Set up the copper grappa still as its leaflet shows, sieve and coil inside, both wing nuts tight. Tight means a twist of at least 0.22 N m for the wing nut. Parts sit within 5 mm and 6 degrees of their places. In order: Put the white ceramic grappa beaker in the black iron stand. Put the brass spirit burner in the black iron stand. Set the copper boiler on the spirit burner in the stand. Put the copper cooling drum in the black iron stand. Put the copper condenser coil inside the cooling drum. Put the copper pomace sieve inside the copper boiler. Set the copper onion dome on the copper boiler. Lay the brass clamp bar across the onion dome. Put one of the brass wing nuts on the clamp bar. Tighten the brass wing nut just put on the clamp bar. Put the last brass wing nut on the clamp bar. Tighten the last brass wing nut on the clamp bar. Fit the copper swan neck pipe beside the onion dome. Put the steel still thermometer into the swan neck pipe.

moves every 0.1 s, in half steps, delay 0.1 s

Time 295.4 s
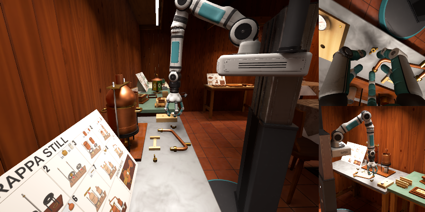C515 R523581485499600501459501409053t500464647i532489646m520527647r480527647l468489646e537419477

R503516503499498499500
hold
hold
hold
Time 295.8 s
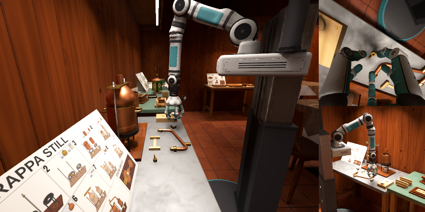C515 R524585486500600500460500408053t500465647i533489647m520528647r480528646l467489647e536421478

hold
hold
R501500499
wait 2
R500502500t500501500i500501500l501501500
R501514499t500504500i496502500m498497500r502497500l504502500
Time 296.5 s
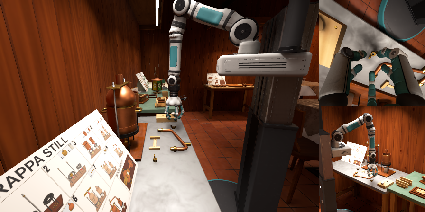C515 R524585486500600500460500408053t500466647i533489647m520528647r480528646l468489647e535422478

R503528497t500505500i495502500m497496500r503496500l505502500
R501530499499498501500t500505500m497496500l505502500
R501526499t500505500i495501500m497496500r503496500l505502500
R501524499t500505500i495501500m497496500r503496500l505502500
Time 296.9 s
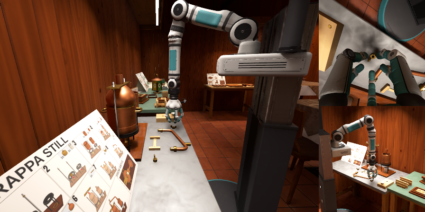C515 R524591485500600500461500408042t500472647i528491647m517524647r483524647l473491647e533428479

R501524499500500500500t500505500i495502500m497496500r503496500l505502500
R501526499t500505500i495502500m497496500r503496500l505501500
R501532499t500505500i495502500m497496500r503496500l506501500
R503534500t500505500i495502500m497496500r503496500l506501500
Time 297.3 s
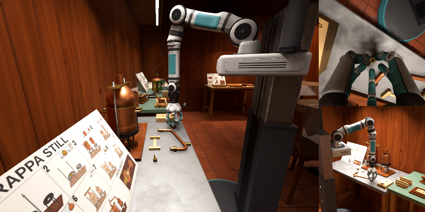C515 R523598485500600500461500408031t500478647i522493647m514519647r486519647l479493647e531434481

R503526500t500505500i495502500m497496500r503496500l506502500
R501514501t500505500i494502500m497495500r503496500l506502500
R503506500t500505500i494502500m497495500r503496500l506502500
Rt500506500i494502500m500499500r500499500l506502500
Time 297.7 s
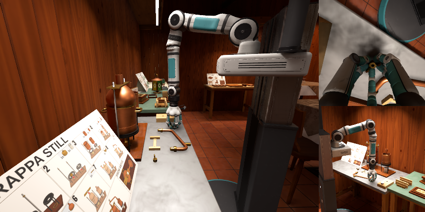C515 R524602485500600500461500408020t500484647i516495647m511515648r489516647l485494648e530438481

Rt500506500i494502499m500500499l506503499
Rt500506500i493503499r500500499l507503499
Rt500506500i493503499l504502499
Rt500504497i493502496m495493497r504494497l507503496
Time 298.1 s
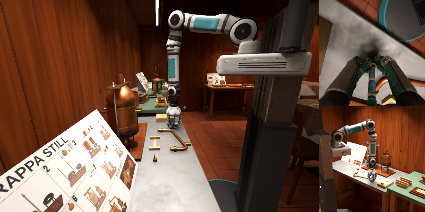C515 R523602485500600500461500408019t500489648i513496649m512517647r488517647l488496649e530438481

Rt500508494i487504491m491487492r509488493l514505491
R501502499t500512491i481506487m487482488r513483489l520506486
Ri481506487l520506486
Rm486485489l519506487
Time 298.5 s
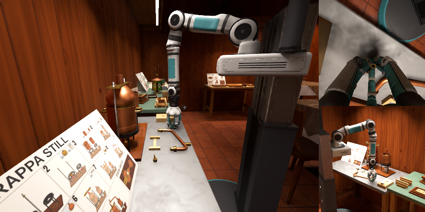C515 R524602485500600500461500408015t500491646i512496647m512514647r489514646l489497647e529438481

hold
Rl519505488
hold
hold
R501476499502496504500
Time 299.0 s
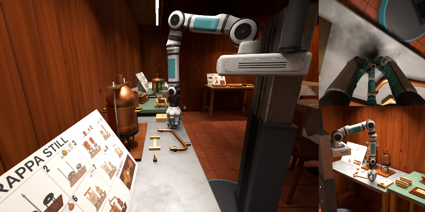C515 R524602485500600500461500408015t500491646i511496647m512514647r489514646l489497647e529438481

R501448499505492507500
R496422496509484514500
R487408491514478521500i482506488m486485489r514486489
R479404484517472523500
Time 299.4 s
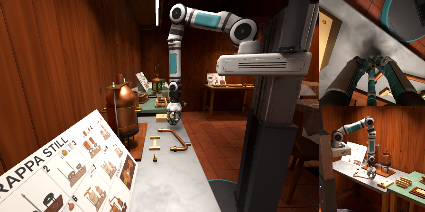C515 R522589484492600505469502405015t500491646i511496647m512515647r488514646l489497647e534423477

R472406480518468522500
R462410476513468515500
R455414472509466508500i482505488m485486488
R451418471509462502500
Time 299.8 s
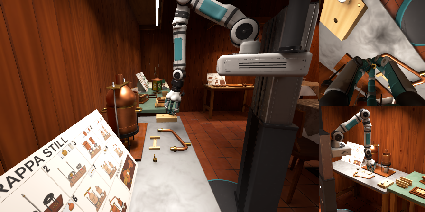C515 R514569480476596512492511401015t500491646i512496647m512515647r489514646l489497647e541405465

R448422471507462501500
R445424469506462500500
R443422467507460498500
R443422467508460500500
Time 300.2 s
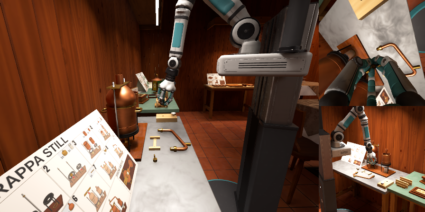C515 R502552473473596510521516404015t500491646i512496647m512515647r489514646l489497647e550394454

R443424467508460500500
R443424464508458500500
R443424464508458500500m484486489r515487489l519504488
R442424466508460500500
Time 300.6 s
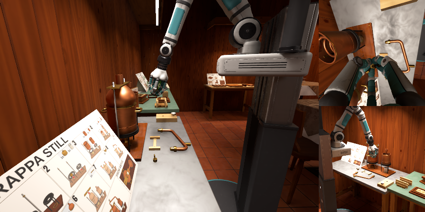C515 R489535465470595508550523417015t500491646i511496647m512515647r489514646l489497647e559387446

R443424467508462500500
R445424469507464498500
R445422469505464494500
R440422467504464484500
